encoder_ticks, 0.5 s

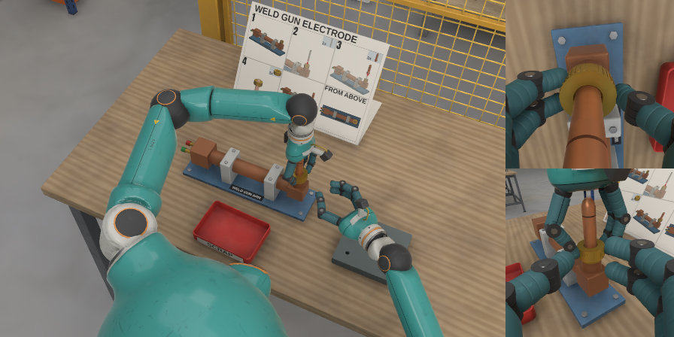R joints 48 43 -34 115 86 -29 65, 472 42 184, 29 95 -11, 96 -29 0, 24, tips 0 -21 146, 12 20 147, -12 20 147. L joints 96 56 -68 95 -86 93 -114, 504 154 132, 0 -1 -100, -100 -10 0, 35, tips 0 26 145, 12 -25 146, -12 -26 146. Torso joints 461. Base. Camera -257 -397 1356, 45 42 -79, 65 -76 -3
2596,2538,1658,3362,3022,1715,2783,24,0,-21,146,12,20,147,-12,20,147,3139,2684,1272,3126,1072,3104,746,35,0,26,145,12,-25,146,-12,-26,146,461,0,0,2048

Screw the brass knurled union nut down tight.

2595,2538,1658,3362,3022,1715,2784,24,0,-21,146,12,20,146,-12,20,147,3135,2684,1279,3123,1075,3110,610,20,0,3,137,12,-7,141,-12,-6,140,461,0,0,2048
